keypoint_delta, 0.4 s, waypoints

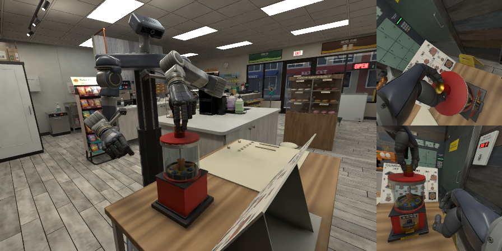R -198 228 560, 64 76 -12, 28 -38 -88, 8, tips 17 31 106, 18 64 108, 7 43 74, -10 40 66, -21 39 59. L -34 125 540, 0 100 1, -30 0 95, 23, tips 17 -26 124, 24 -64 125, 7 -64 125, -10 -41 59, -21 -39 54. Base. Camera 1314, -1 22 98, 100 4 0

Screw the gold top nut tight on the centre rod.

R500500500499501504502498496t501500500i500501500m500500500r500500500l500500500 L500500502525500483472499515t498486497i499507498m500508497r500499497l500499498 B500500500
